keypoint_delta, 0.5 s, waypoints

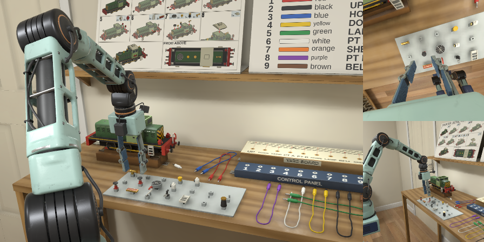R -178 489 1078, 3 100 8, 93 0 -38, 51. Base. Camera 1376, -2 31 95, 100 5 0

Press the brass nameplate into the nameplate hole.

R508516507471494426470494425 B500500500
